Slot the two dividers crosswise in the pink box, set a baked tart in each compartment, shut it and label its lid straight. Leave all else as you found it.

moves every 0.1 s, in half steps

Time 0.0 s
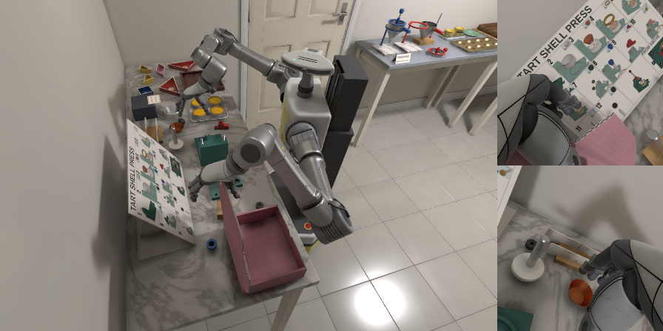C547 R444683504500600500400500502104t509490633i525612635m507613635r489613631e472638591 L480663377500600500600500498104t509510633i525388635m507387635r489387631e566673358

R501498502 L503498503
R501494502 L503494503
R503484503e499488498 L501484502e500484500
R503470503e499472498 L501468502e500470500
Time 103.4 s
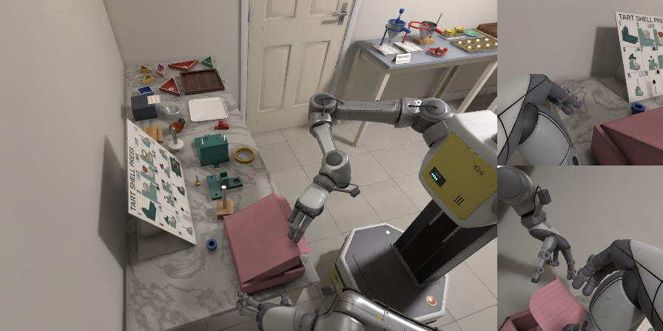C547 R542678352467586461444449434046t513520634i526581635m507582635r489543571e578655477 L514695313480576562598516511104t509510633i526388635m507387636r489456571e636658268

L465542548483532501500
L481546555490518501500
L491540549
Rt500501499 L495530538
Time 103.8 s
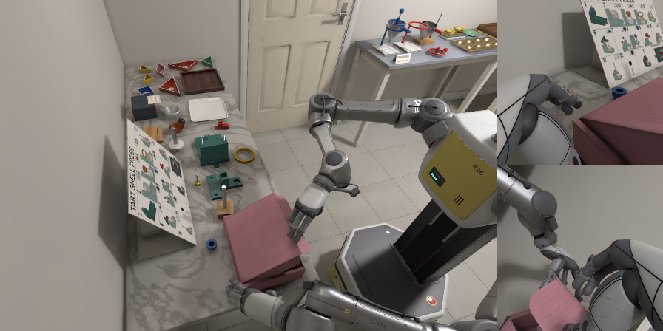C547 R542678352467586461444449434045t514520634i526581635m507582635r489543571e578655477 L509705323490580559598517494104t509510633i526387635m507387636r489456571e626663279

L498516523498500501500
hold
hold
hold
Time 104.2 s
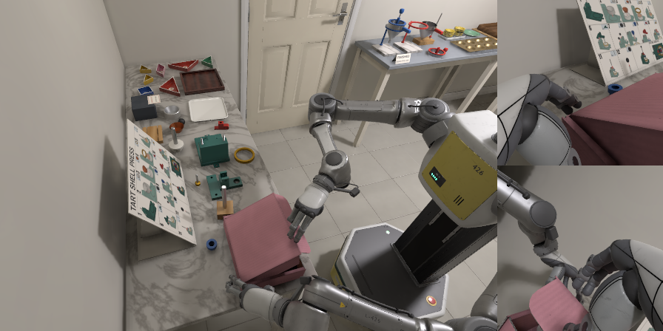C547 R542678352467586461444449434045t514521634i526581635m507582635r489543571e578655477 L508707325490581558598517493104t509510633i526388635m507387636r489456571e625664280

R497510503495512507500 L510498502e502496499
R491522505489526512500 L518498506e508494491
R488528505486532514500t500499501 L521498506
R487526503486532517500 L519500505
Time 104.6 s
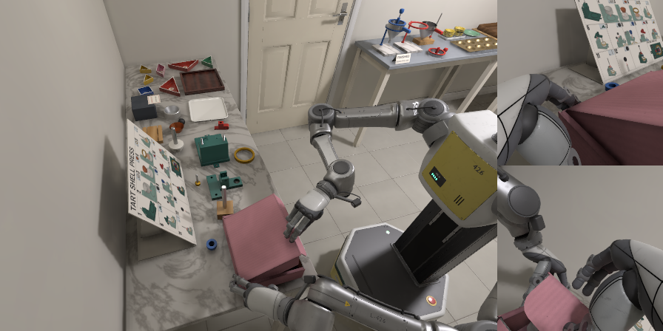C547 R540682353454580462438440449045t514521634i526581635m507582635r489543571e579666474 L511707326490581558598517494104t509510633i526386634m507387636r489456571e627663278

R488528502485530520500
R493530504487530519500e516570463 Li500503501
R495530504490532519500e515560459 L504498505500500503500
R498528504491530518500e515552462 Li500505502
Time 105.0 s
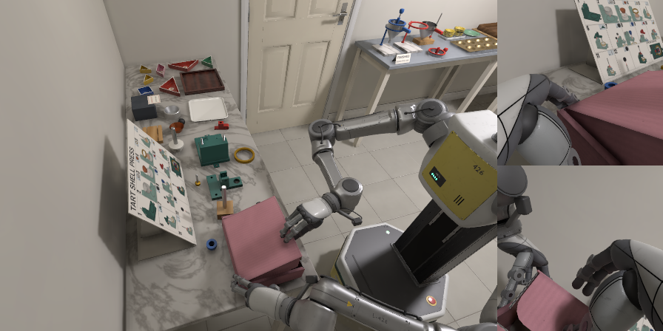C547 R538687353436570468438429468046t513519634i526581635m507582635r489543571e582680467 L512707326489581558598518494104t509510633i525384633m507387636r489456571e628663276

R500518503495518512500 L504498502500500500500i500506502
hold
R498502501498502501500 Li501508503
hold
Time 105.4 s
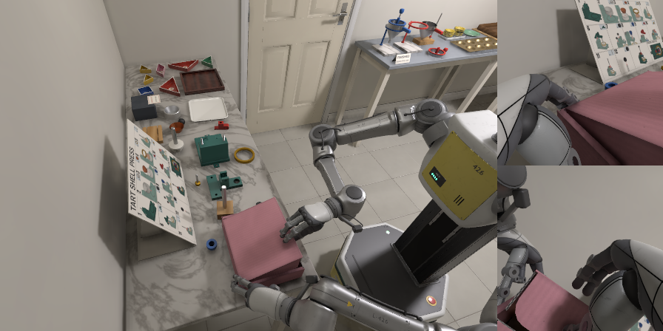C547 R538688354433568470438426473046t513519634i526581635m507582635r489543571e583684464 L512707326489581558598517494104t509510633i525384634m507387636r489456571e628663276

R497502503500500500500t500501500 Li501508503
R496508501505498491500 Li501509503
R493514501510498478500 L504500505i501510503
R493514501512500471500t500501500
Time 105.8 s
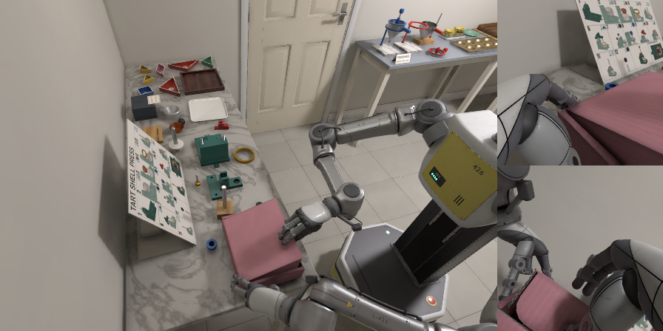C547 R537691353441576473431435468046t513519634i526581635m507582635r489543571e583682463 L511707326489581558598518494104t509510633i525386634m507387636r489456571e628663276

R494512500514500470500t500502500
R496508498516500469500e486462486 Li501509503
R497504500516500469500
R500502503516500469500
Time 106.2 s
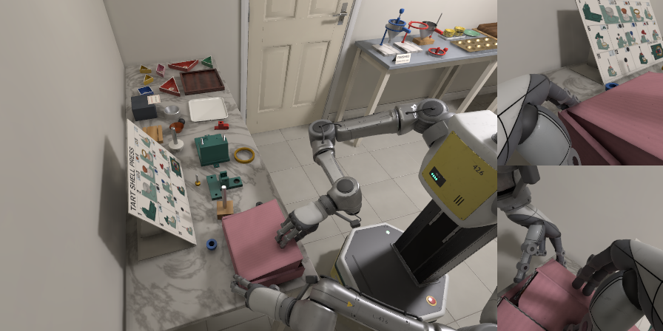C547 R537693353460590482418456463047t513519634i526582635m507582635r489543571e580675461 L511707326489580558598518495104t509510633i526387635m507387636r489456571e628663276

R504504505516500469500
R509506505514500467500m500499500
R512510505513500468500
R512512505512500471500t500499500m500498500e494476484
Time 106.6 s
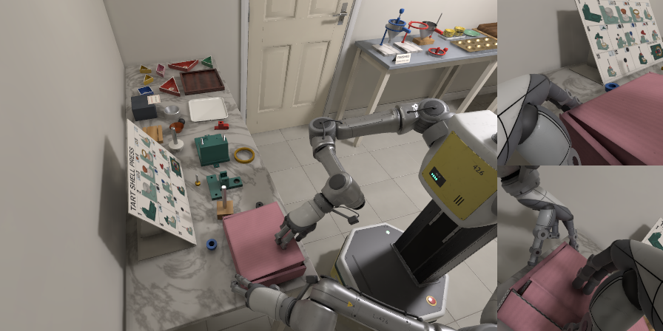C547 R539695354481598491411479459046t514521634i526582635m507584635r489543571e578669457 L512707326489580558598518494104t509510633i527391636m507387636r489456571e629663276

R509518505512500477500m500497500 Li499504501
R505518503507500486500m500496500 Li499503501
R504520502504500492500 Li499502500
R501514502m500496500 Li499499500
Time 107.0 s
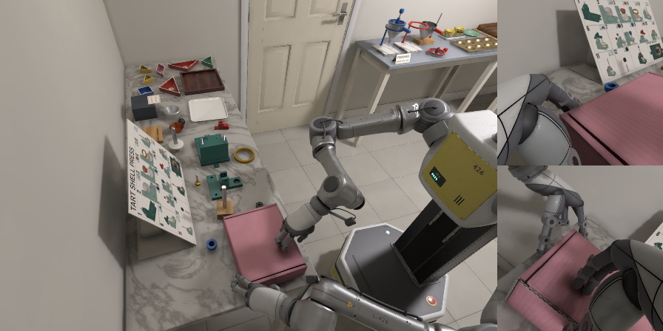C547 R541699355490599496410490459046t514520634i526582635m507583636r489543571e578668456 L512707326489580558598518494104t509510633i526392636m507387636r489456571e629663276

hold
Li499498499
Li500497499
R503498503m500496500 L503496500i500497499
R503482503m500496499 L498480491i500496499
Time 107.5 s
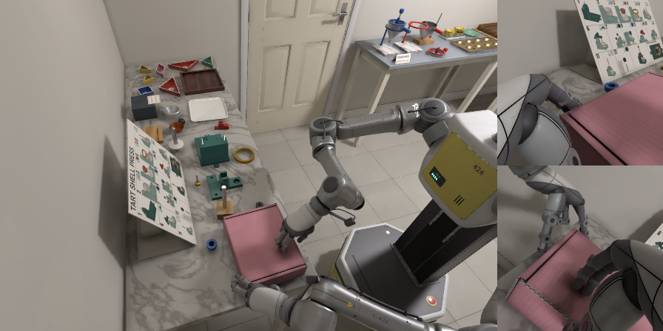C547 R541699355491599496410490459045t514520634i526582635m507580636r489543571e578668455 L512707326489581558598517494104t509510633i525391636m507387636r489456571e629663276

R502462509 L493458482497502500500
R501450536498502504500m500501500 L497434484488510502500
R501452567498506510500m500503501 L503422495480518504500
R501460591497508513500e502486577 L506422508474522503500
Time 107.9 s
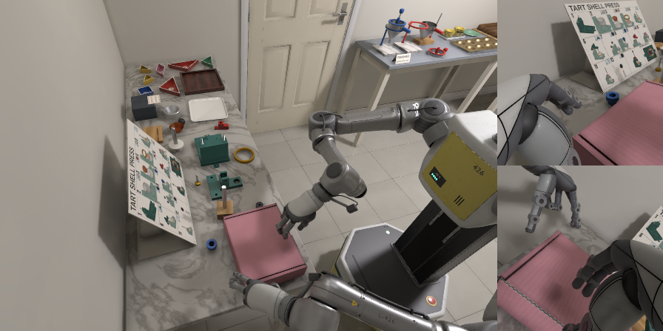C547 R541690364486599495409485461045t514520634i526582635m507581635r489543571e577665462 L511694322493586551597518484104t509510633i525388635m507387636r489456571e627657277

R498468601500510513500m500502500 L510428518471524503500
R498472606500510513500 L511436525471526503500e474448525
R499472605499510514500 L511442532471526503500
R499472605499510514500 L509446542471526503500
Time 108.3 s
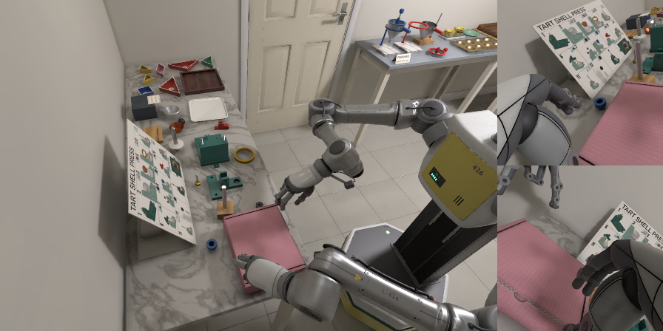C547 R540684386476597495409475468046t514520634i526582635m507582635r489543571e580663481 L513682327498594533592515463104t509510633i525388635m507387636r489456571e623646280

R499470605499510514500e528490589 L510450549471526503500
R499472605499510511500e532482588 L510452552471526503500
R499472605499510511500 L511452553473526502500
R498472603499510514500 L510456549474524503500
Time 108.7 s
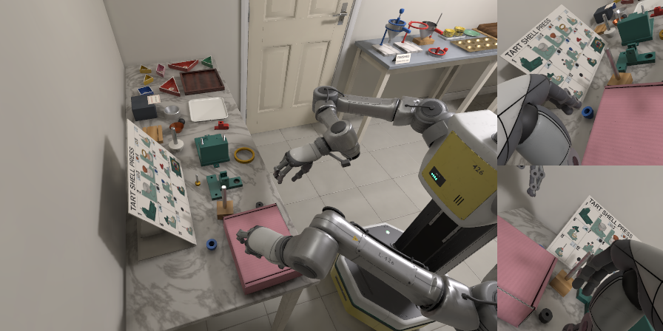C547 R539678408466594496409466475046t514520634i526582635m507582635r489543571e587660500 L515672337501599513582507443104t509510633i525388635m507387636r489456571e618637287

R498472603499510514500 L509460545476522502500
R500472602500510513500e555480587 L508468535481518503500
R500472602500510513500e561474585 L506476526486514502500
R498472601499510514500e566474578 L505488512
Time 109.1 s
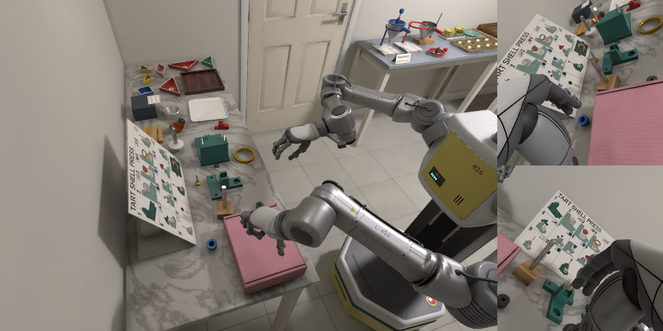C547 R538672430457590498412457481046t514520634i526582635m507582635r489543571e599656519 L516666343500600500575500433104t509510633i525387635m507387636r489456571e615631294

R500472599499510514500e570472574
R500474594500510513500e568468566
R501476582499508511500
R499482564499506508500
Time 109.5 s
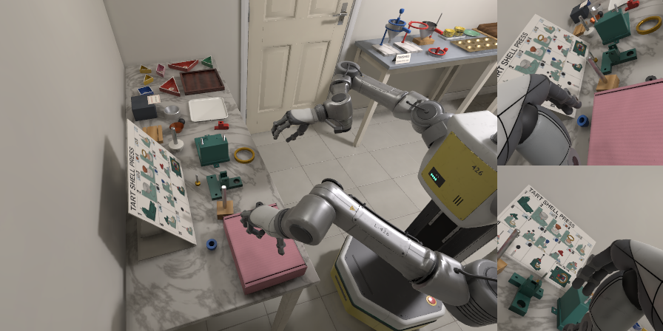C547 R537667449449586500415449487046t514520634i526582635m507582635r489543571e615649534 L516666344500600500575500434104t509510633i525387635m507387636r489456571e614631294

R500486544500506506500
R501492523
hold
R502498499501500502500
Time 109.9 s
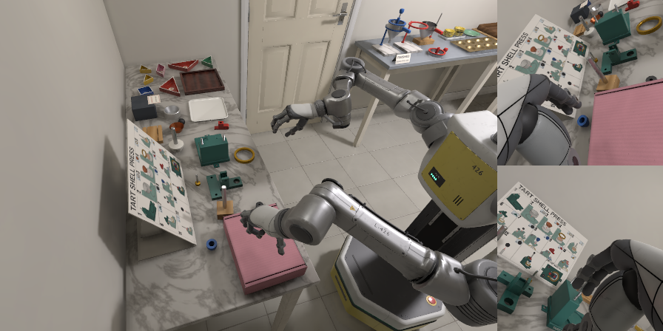C547 R537666453447585501415448489046t514520634i526582635m507582635r489543571e620646538 L516666343500600500575500434104t509510633i525387635m507387636r489456571e614631294

hold
hold
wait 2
R503498497
R502498496 L505498496
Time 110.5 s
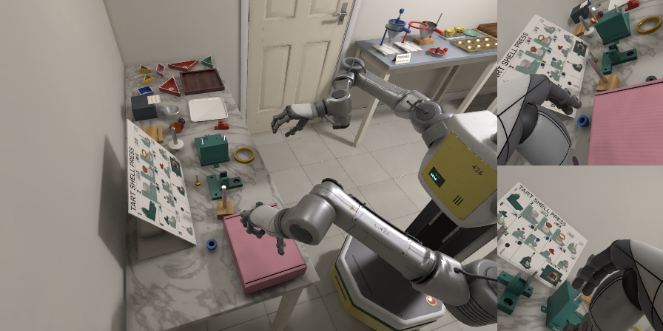C547 R537666453447585501416447489046t514520634i526582635m507582635r489543571e620647538 L516666343500600500575500434104t509510633i525387635m507387636r489456571e614631294

hold
hold
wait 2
Rt500497500i499505501m500495498
Rt498488501i496515502m499479486
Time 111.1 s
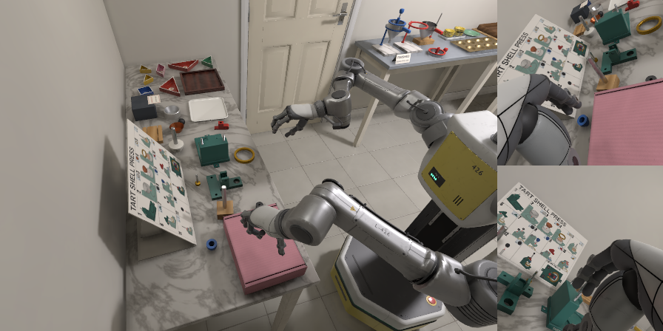C547 R537666453447585501416447489047t513519634i525584636m507579634r489543571e620647538 L516666343500600500575500434104t509510633i525387635m507387636r489456571e614631294

Rt496479501i494520501m499470469
Rt496478500i494523499m500472452
Rt497481498i494516497m501485464
Ri496510498m501497478
